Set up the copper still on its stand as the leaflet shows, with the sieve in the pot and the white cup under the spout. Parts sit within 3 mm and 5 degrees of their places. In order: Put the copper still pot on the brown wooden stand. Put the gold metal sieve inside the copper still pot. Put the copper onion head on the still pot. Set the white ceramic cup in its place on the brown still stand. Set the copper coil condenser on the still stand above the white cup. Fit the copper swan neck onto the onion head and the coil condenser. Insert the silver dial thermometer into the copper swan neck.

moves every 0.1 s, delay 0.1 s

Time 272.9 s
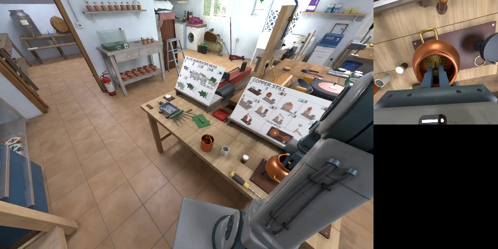C545 R617640319501600501560500420013e561528276

hold
R500500500
hold
hold
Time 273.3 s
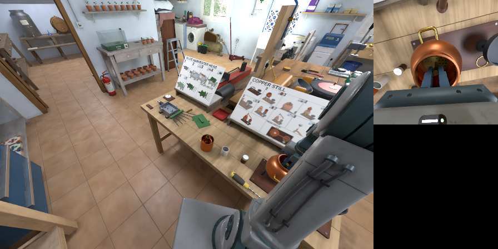C545 R617642319501600501560500420013e562528278

hold
R500501500
R500503500
R500505500
R500505500
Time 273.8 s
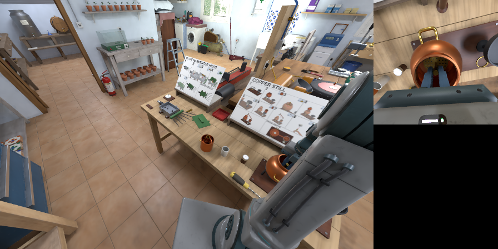C545 R617643319501600501560500420013e562528278

R500505500499500500500
R500500500500500500500
hold
hold
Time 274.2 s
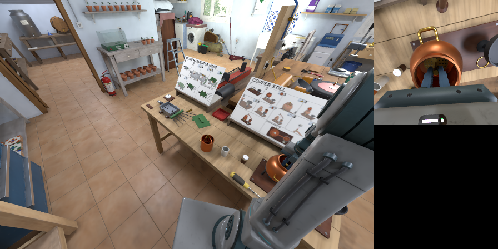C545 R617643320501600501560500420013e562529278

hold
hold
hold
R500500500500500500515
hold
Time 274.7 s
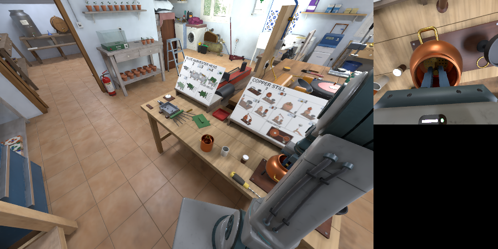C545 R617643320501600501560500420013e562529278

hold
hold
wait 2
R500489500
R501477500
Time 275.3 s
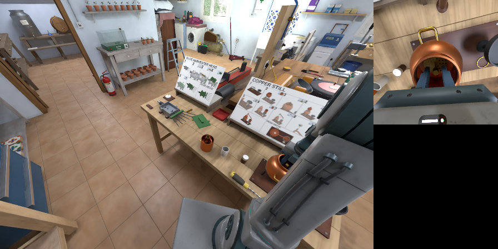C545 R617643319501600501560500420028e562529278

R508471502
R518472506
R533480511
R544488514
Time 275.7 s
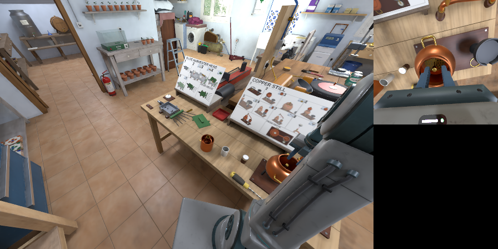C545 R623631322501600501560500420028e561527275

R549495515
R550498514500501500532
R550502512
R550506512
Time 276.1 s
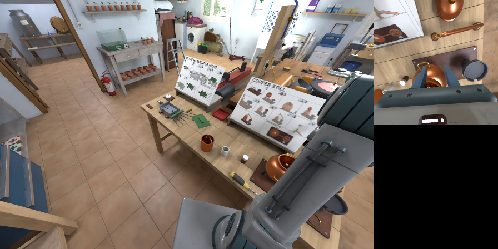C545 R645629328501600501560500420057e572534286

R549511512
R547515512
R546520513500500500500
R544523514499500500500
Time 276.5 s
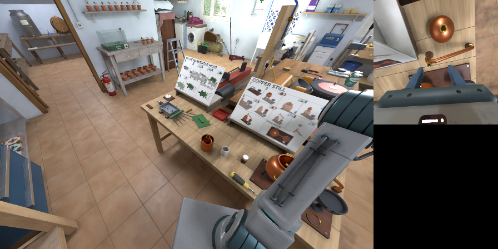C545 R666634333500600501560501420060e588545296

R541525514499500500500
R537525514
R530521511
R521515508500500500500
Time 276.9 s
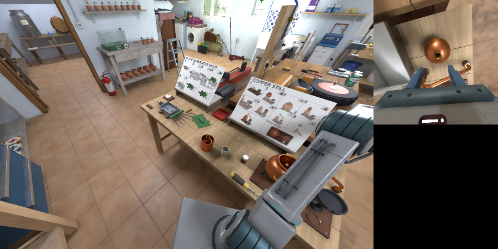C545 R683645339499600500560500420060e604563303

R511507504
hold
hold
hold
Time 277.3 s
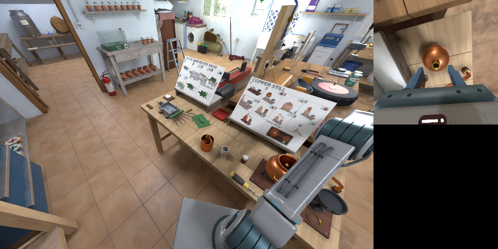C545 R687647341499600500560500420060e610571304

R500510500
R500520500500499499500
R500523500
R500519500
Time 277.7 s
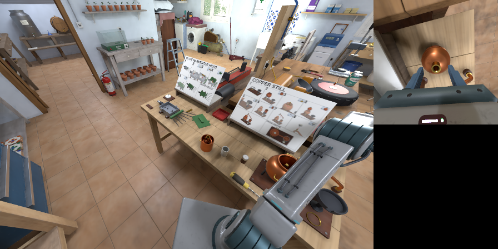C545 R687653341500600500561500420060e610572304

R500512500
hold
hold
hold
R500500500501500500460
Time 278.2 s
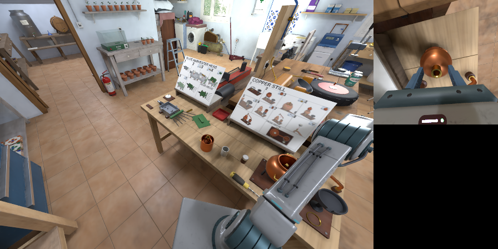C545 R687657341500600500561500420060e611573305

R500500500501500500460
R500499500500500500460
R500500500500500500473
R500500500
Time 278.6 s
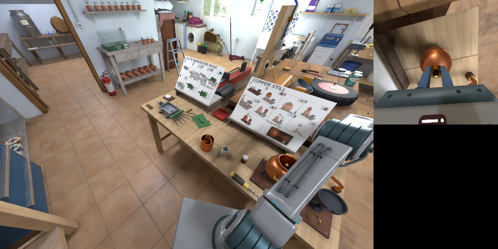C545 R687657341500600500561500420023e611573305

hold
hold
hold
R500492500
R501483501
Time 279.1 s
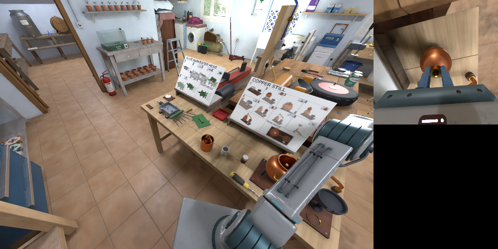C545 R687657341500600500561500420023e611573305

R501469502
R500460503
R498453502
R494450500
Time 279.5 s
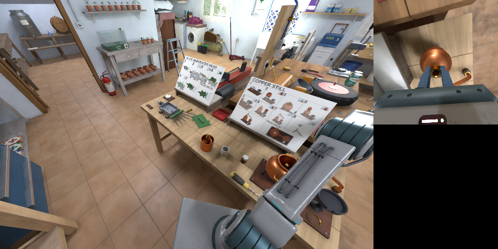C545 R687645341500600500561500420023e609570304

R487450496
R480452493
R471459490
R464466487
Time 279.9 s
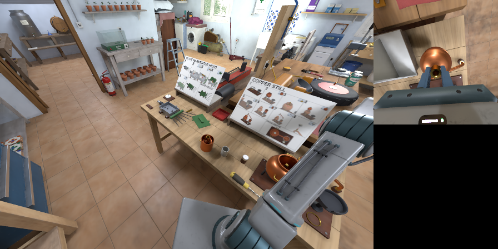C545 R682624340500600501561500420023e603560300

R458473484
R455478484
R453483484
R452486484
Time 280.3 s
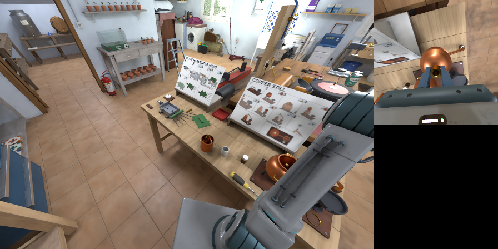C545 R665612334501600501561500421023e587543293

R451490483
R451493484
R451498484
R451502485
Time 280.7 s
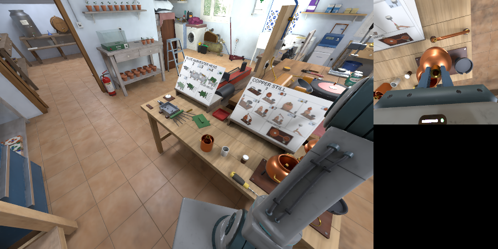C545 R643608326501600501561500420023e570531281

R453505488
R458507491
R468508493
R478506496
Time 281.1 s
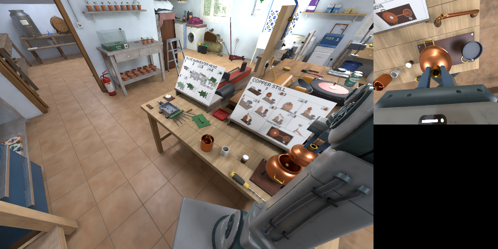C545 R623610321501600500561500420023e557526268

R489503498
R497500500500501500500
hold
hold
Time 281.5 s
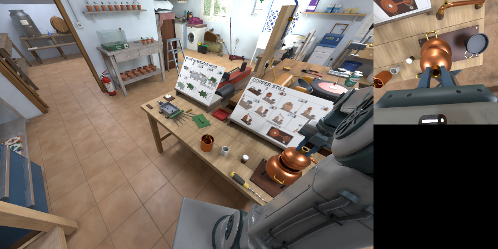C545 R617612320500600500560500420023e554525265

R500500500
R500502500
R500504499500499501500
R500505499
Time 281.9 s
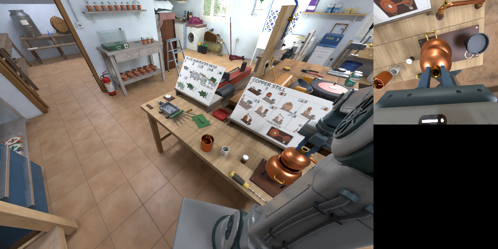C545 R617612320500600500560500420023e554525265

R500505499
R500504500
R500504500
R500505500
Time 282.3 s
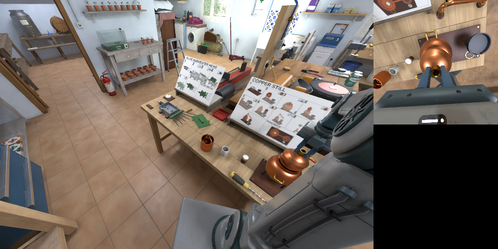C545 R617615319499600500561501420023e555525266

R500505500
R500505500
R500505500
R500505500
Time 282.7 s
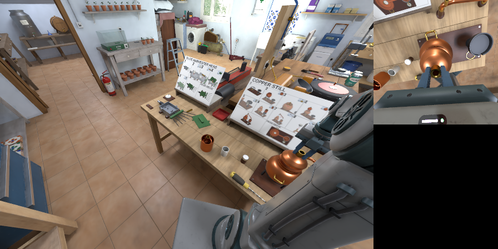C545 R617617319499600500561501420023e555525266

R500505500
R500499500
hold
hold
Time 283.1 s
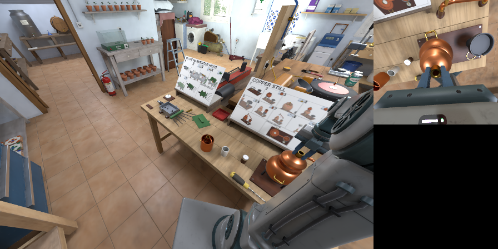C545 R617618319499600500561501420023e556525267

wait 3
R500499500500500500521
R500500500
hold
hold
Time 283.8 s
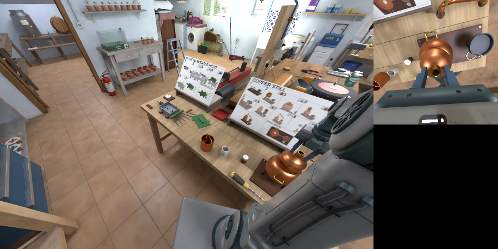C545 R617618320499600500561501420044e556525267

hold
hold
R500489500
R497478500
R485473502
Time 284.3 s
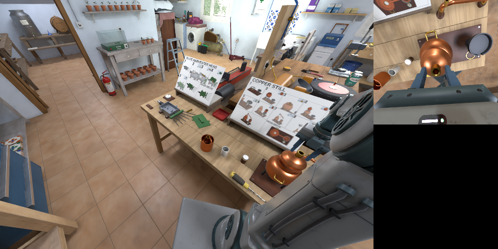C545 R617615319499600500561501420044e555525266

R472475506
R463489512
R459505519501500500532
R461518523
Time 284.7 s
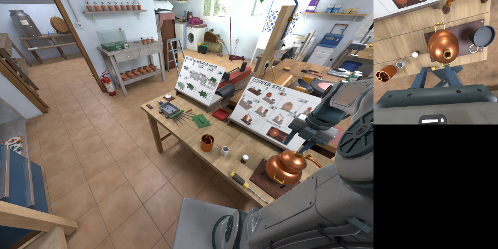C545 R604608323500600501561501420044e550524260

R465525524
R468530525500500499500
R470532525
R471533524
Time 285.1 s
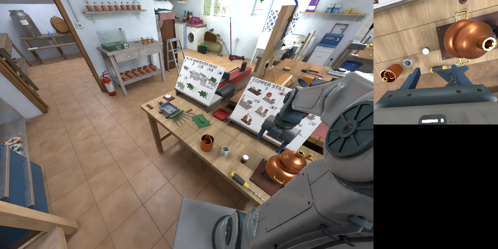C545 R589619334501600501560500420076e549524262

R472534524
R472535524
R472535524
R472535523
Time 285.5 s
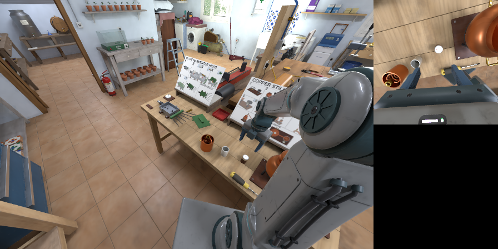C545 R577634344501600500560500420076e551526274

R472534523
R473533521
R474532519500500501500
R480527515
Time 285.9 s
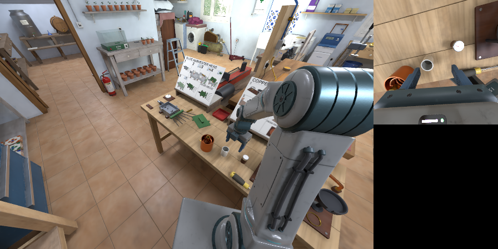C545 R564650354501600500560500420076e551530288

R487520511
R494510506
hold
hold
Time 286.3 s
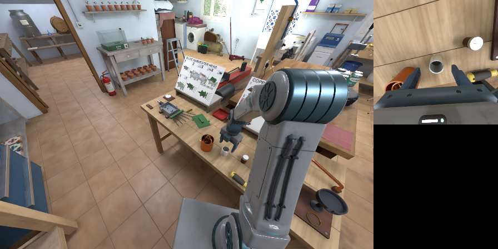C545 R560657358500600500560500420076e550535298

hold
R499507498
R499514497
R499519498
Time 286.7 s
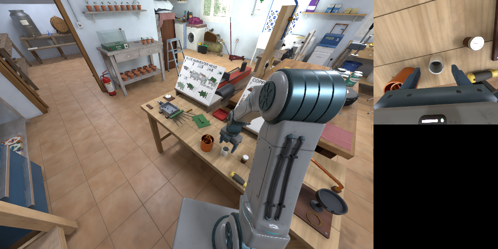C545 R559659358500600500560500420076e550535298

R499521498
R500519499
R500514500
R500507500
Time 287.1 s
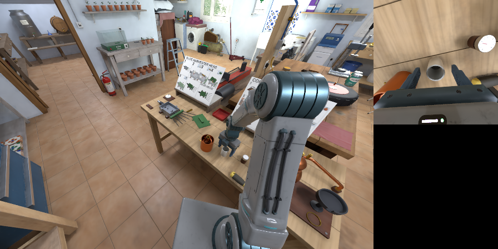C545 R559667357500600500560500420076e551538304

hold
hold
R500500500500500500460
R500500500500500500460
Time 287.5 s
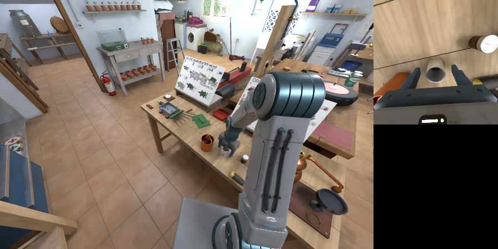C545 R559668357500600500560500420074e551539305

R500500500500500500460
R500500500500500500490
R500500500500500500490
R500500500500500500490
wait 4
R501492499
R503482498
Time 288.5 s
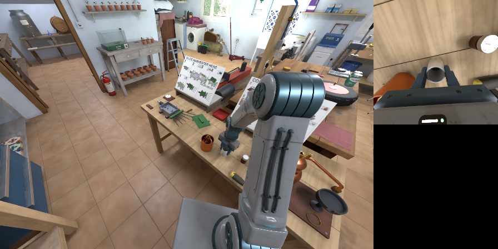C545 R559668357500600500560500420041e551539305

R507472492
R511466486
R516463478
R519462472
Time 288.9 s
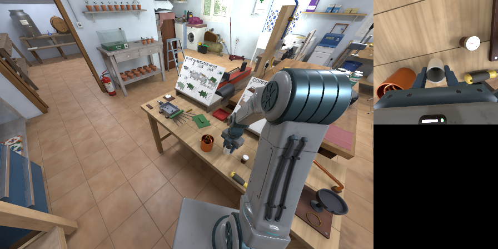C545 R562657354500600501560500420041e551533295

R521465467
R523468465
R523471463
R524474461
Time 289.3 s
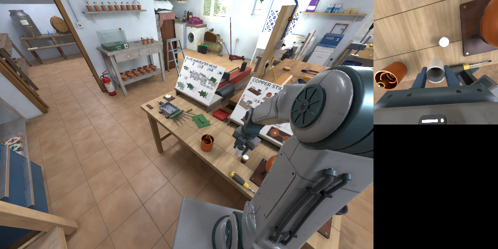C545 R571642340500600501560501420041e551526275

R524477459
R525480458
R525483457
R526486456
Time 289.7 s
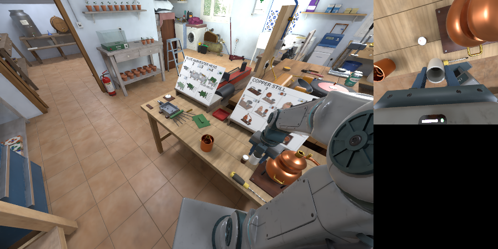C545 R582631322500600501560501420041e547524257

R528491456
R529495456
R530501457
R531506458
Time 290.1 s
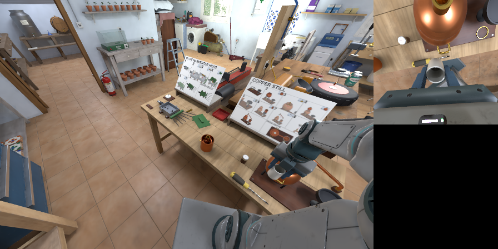C545 R593627303500600501560501420041e543524245

R533511461
R535517463
R536522467499500500500
R537526472
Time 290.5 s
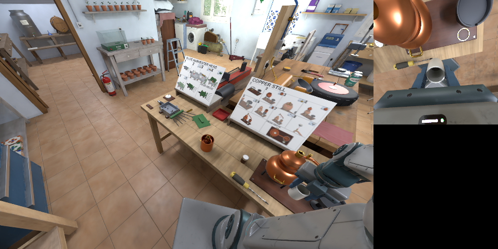C545 R607632286500600501560501420041e546524247

R538530476
R538531479
R537531483
R534528487
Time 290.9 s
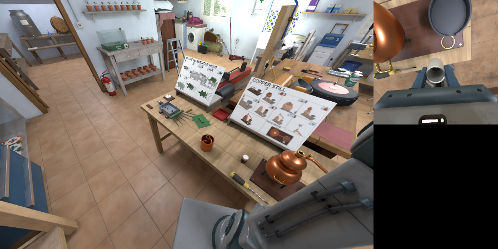C545 R623644275499600501560501420041e560525264

R527522492
R519516495
R510508498
hold
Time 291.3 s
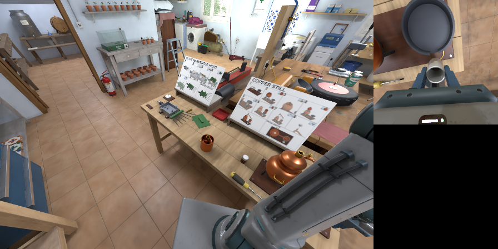C545 R635654271500600500560501420041e575531274

hold
R500500500
hold
R501503500
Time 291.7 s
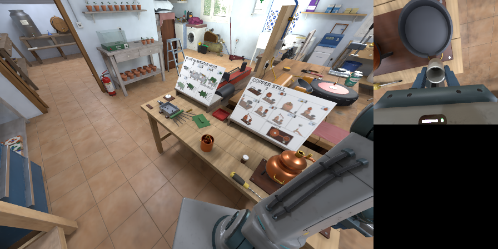C545 R636654271500600500560500420041e576531275

R502508501
R504512503501500499500
R506514504
R505512504
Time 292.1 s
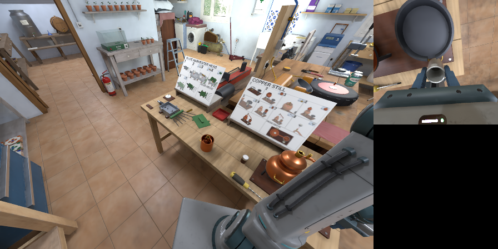C545 R637657272500600501560500420041e578533276

R505509506
R504505504
hold
hold
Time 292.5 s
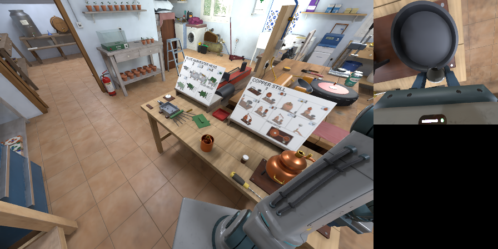C545 R639662274501600501560500420041e583535278

hold
hold
R500501500
R500504500
R499505501
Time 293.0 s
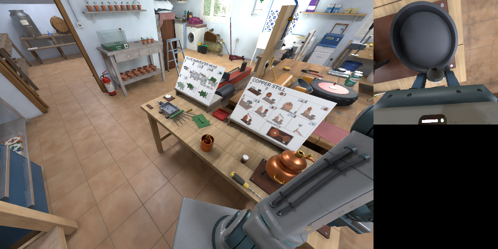C545 R639662274501600501560500420041e583535278

R499505501
R499506500
R500506500
R500505500
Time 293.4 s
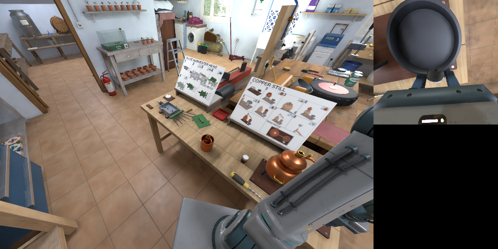C545 R639664274501600501560500420041e585536279

R500505500
R500500500
hold
hold
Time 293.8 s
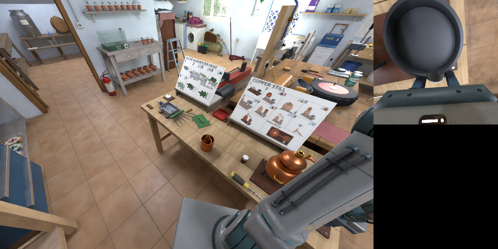C545 R639665274501600501560500420041e585537279

hold
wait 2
R500500500500500500517
hold
hold
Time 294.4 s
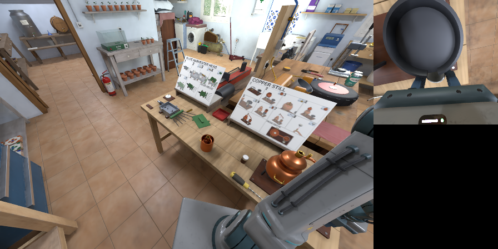C545 R639665274501600501560500420057e585537279

hold
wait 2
R500488500
R498476500
R487467502
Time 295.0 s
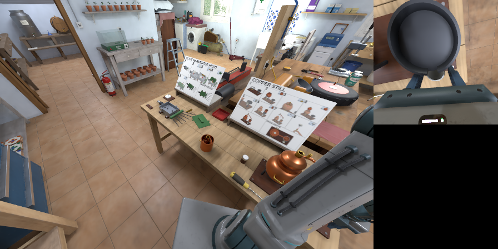C545 R639662274501600501560500420058e584536279

R476463505
R468463510500501500500
R463466515500502501500
R462470520500504501500
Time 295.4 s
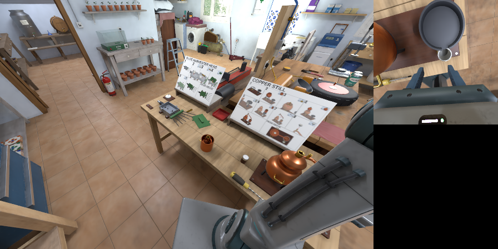C545 R628646277501600501560500420058e566528270

R462473523500505500500
R461476526499504500500
R461480529499504501540
R462485533500505501540
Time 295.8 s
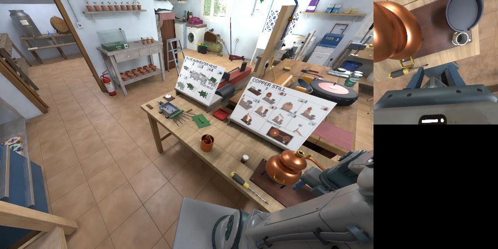C545 R611635288501600501554500416058e550524253

R462489535500506501540
R462494537500507501500
R463499540500507501500
R464502541501507501500
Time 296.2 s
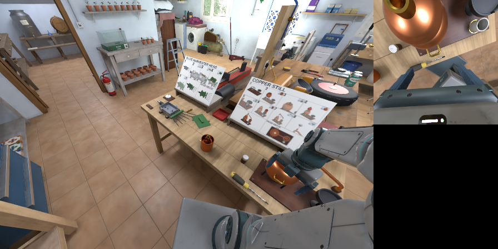C545 R594631303501600500546500411109e545524246

R465504541501507501500
R465506541500507501500
R465508542500507501500
R465509542501507501500
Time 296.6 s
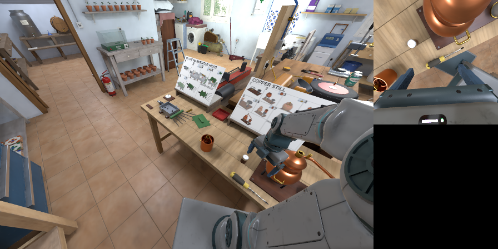C545 R579632320501600500536499407109e546524254

R465508541501507501500
R464508540501506501500
R464509540501506500500
R464508539500506500500
